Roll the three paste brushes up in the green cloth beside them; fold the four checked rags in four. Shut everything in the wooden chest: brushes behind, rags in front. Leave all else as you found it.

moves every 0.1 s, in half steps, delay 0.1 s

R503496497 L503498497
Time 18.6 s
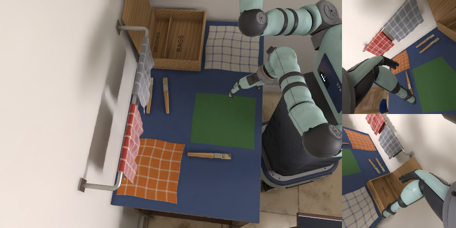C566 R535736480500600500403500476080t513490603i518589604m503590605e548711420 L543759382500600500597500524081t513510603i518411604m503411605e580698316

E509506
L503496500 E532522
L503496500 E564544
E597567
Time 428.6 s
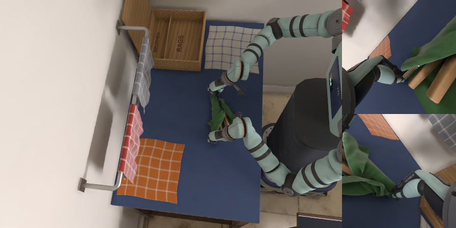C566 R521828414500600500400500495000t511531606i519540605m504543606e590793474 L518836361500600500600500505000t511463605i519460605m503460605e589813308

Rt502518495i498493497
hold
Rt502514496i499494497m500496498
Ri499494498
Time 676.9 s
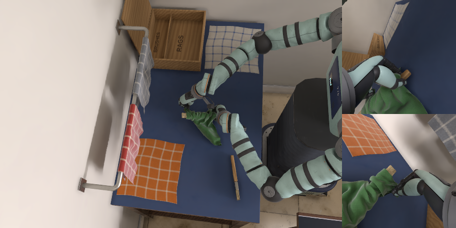C566 R489823398500600500400500495000t510538605i518535603m507549609e570779447 L521834388469595499503500400010t512471605i514449605m504449605e567792300

R498494496t507532483 L506496501
R496494497m499481490 L508496501
R494496499 L508498499
R496496497 L508498499
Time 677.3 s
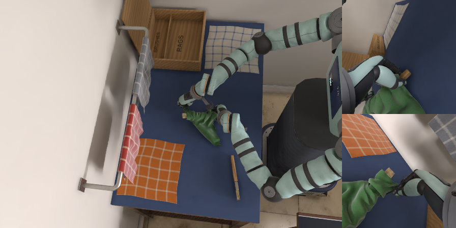C566 R487823397500600500400500495000t508539604i517533601m503549608e569778445 L522834388469595499503500400010t512471605i514449605m504449606e567793300

R496494497 L508496501
R496494497500500502500 L508496501
R494494497 L508496501
R494494499 L508496501
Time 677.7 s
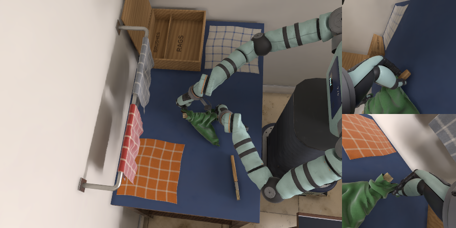C566 R486823396500600500400500495000t508540604i517532601m501548608e568777443 L523834388469595499503500400010t512471605i514449605m504449606e568793300

R496494497 L508496501
R496496497 L508496501
R496494497 L508496501
R496494497
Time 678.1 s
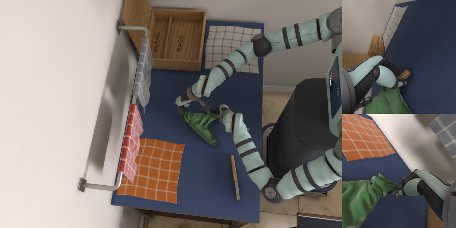C566 R484822395500600500400500495000t509541604i517532601m501548608e567776441 L525834388469595499503500400010t512471605i514449605m504449606e568793299

R496494497 L506496501
R496496499 L508496501
R496496499 L508496501
R496494497 L508496501
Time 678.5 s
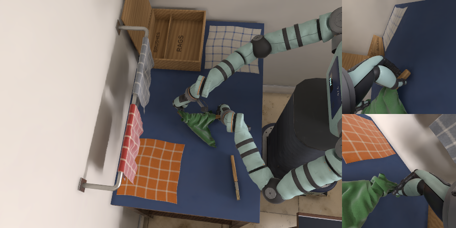C566 R482822394500600500400500495000t509541604i517532601m501548608e567774439 L526834388469595499503500400010t512471605i514449605m504449606e568793299

R496494497 L508498499
L506498499
R500496500
hold
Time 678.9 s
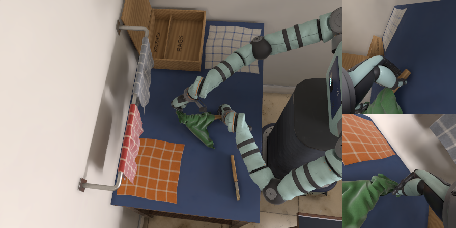C566 R481822394500600500400500495000t509541604i517533601m501548608e566773437 L527834388469595499503500400010t513471605i514449605m504449606e569794299

hold
hold
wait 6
Lt502470485
hold
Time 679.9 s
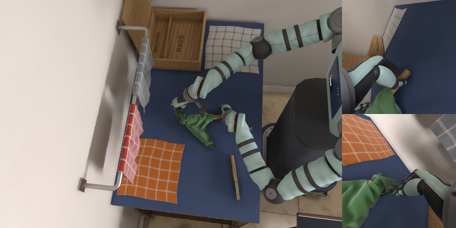C566 R481822394500600500400500495000t509541604i517533601m501548608e566773437 L527834388469595499503500400010t513471605i514449605m504449606e569794299

hold
hold
hold
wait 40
L506496501
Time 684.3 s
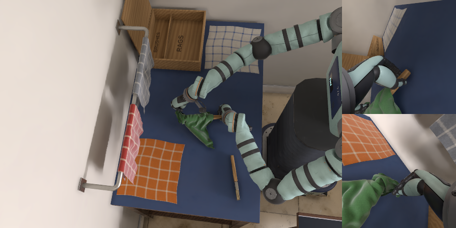C566 R481822394500600500400500495000t509541604i517533601m501548608e566773437 L527834388469595499503500400010t512471605i514449605m504449606e569794299

R502496504 L508496501
R499496508 L512496500
R498496512 L518496500
R498496512 L520496499
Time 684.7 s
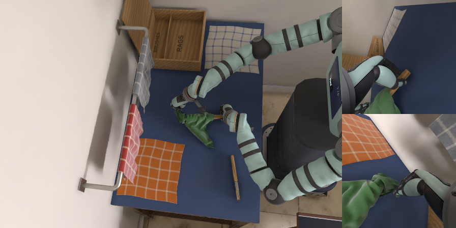C566 R480822395500600500400500495000t509541604i517533601m501548608e566773437 L529834388469595499503500400010t512471605i514449605m504449606e569794298

R498496512 L520496501
R498494512 L520496501
R496494513 L520496499
R496496513 L520498499
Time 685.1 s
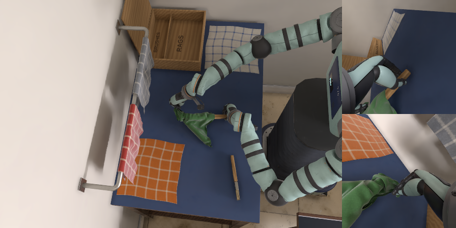C566 R478822398500600500400500495000t509541604i517533601m501548608e566772437 L533833388469595499503500400010t512471605i514449605m504449606e571795297

R498496512 L520498499t501470485m500510495
R498496512 L520496499
R498496512 L520496499
R498496512 L522496499500502500500
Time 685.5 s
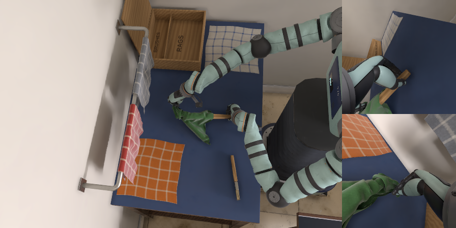C566 R477822400500600500400500495000t509541604i517533601m501548608e565771437 L537833388469595499503500400010t510471605i514449605m504449606e572796296

R498496514 L520496497500504498500
R498496514 L520496495500506498500
R498496514 L519496493500506498500
R500496514 L519494493500506498500t505470486i503521491m500511495
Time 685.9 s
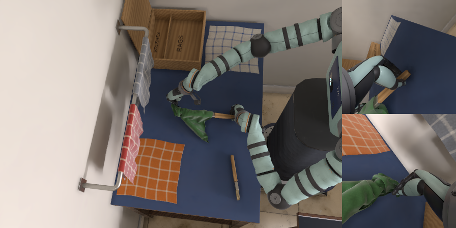C566 R475822403500600500400500495000t509541604i517533601m501548608e565771438 L541833387471596500499500400010t510471604i514449605m504449606e573796294

R500496514 L519494493500506500500
R500496516 L519496493500506498500
R500496516 L519496493500506498500
R500496514 L517496494500506498500
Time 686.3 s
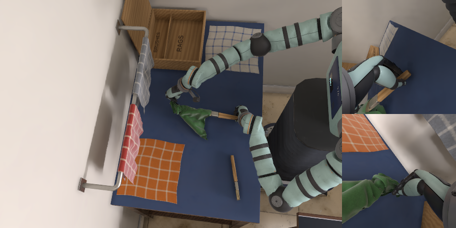C566 R474822406500600500400500495000t509541604i517533601m501548608e565771439 L545833385472596502495500400010t510472605i516450605m503449606e574796292

R500496514 L515496494500506498500
R499496510 L512496496
R501496506 L508496499500502500500
L506498499
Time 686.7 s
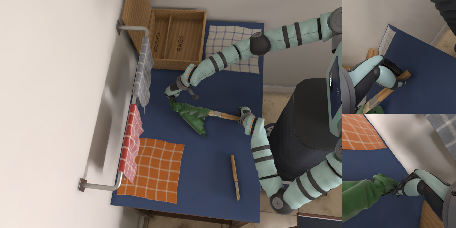C566 R473822408500600500400500495000t509541604i517533601m501548608e565770439 L548832384473596503492500400010t510472605i516450605m503449606e574795290

Lt506469485m501512495
hold
hold
hold
